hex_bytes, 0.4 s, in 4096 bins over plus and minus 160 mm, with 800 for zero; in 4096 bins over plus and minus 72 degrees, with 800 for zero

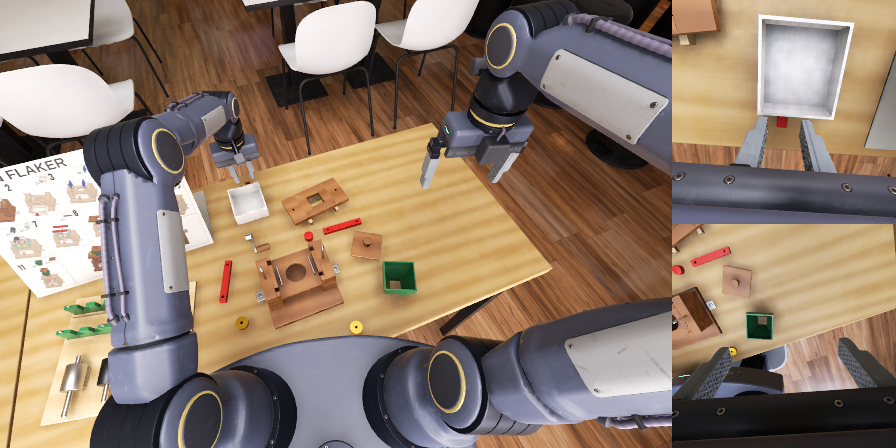R 211 401 348, 0 100 0, 99 0 11, 110. L -256 661 578, 0 100 -1, -93 0 -36, 32. Base. Camera 733, 0 84 54, 100 0 0

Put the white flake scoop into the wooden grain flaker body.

7FB8007FE80080080000079F7FB8778028007F7B46800800800
